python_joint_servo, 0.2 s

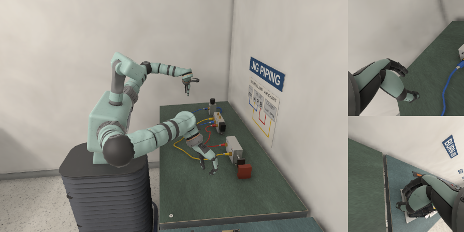R joints 132 99 -109 126 -140 103 -115, 491 -364 214, -1 0 -100, 71 -70 0, 25, tips 13 20 105, 17 58 105, 3 58 105. L joints 128 96 -119 94 -141 110 -106, 510 543 192, 0 0 -100, 1 -100 0, 53, tips 13 -7 104, 18 -72 105, 3 -72 105. Torso joints 142. Base. Camera 354 -1027 781, 2 90 -44, 100 -5 -5
right.servo_j([2.296, 1.725, -1.896, 2.205, -2.448, 1.795, -2.004])
right.gripper.move(0.025)
right.move_thumb(0.013, 0.020, 0.105)
right.move_index(0.017, 0.058, 0.105)
right.move_middle(0.003, 0.058, 0.105)
left.servo_j([2.226, 1.677, -2.073, 1.642, -2.456, 1.921, -1.845])
left.gripper.move(0.053)
left.move_thumb(0.013, -0.007, 0.104)
left.move_index(0.018, -0.072, 0.105)
left.move_middle(0.003, -0.072, 0.105)
torso.move(0.142)
base.move(0.000, 0.000, 0.000)

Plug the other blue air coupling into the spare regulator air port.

right.gripper.move(0.024)
right.move_thumb(0.012, 0.021, 0.104)
right.move_index(0.018, 0.058, 0.105)
right.move_middle(0.004, 0.058, 0.106)
left.servo_j([2.227, 1.679, -2.073, 1.641, -2.457, 1.922, -1.849])
left.gripper.move(0.052)
left.move_index(0.017, -0.073, 0.105)
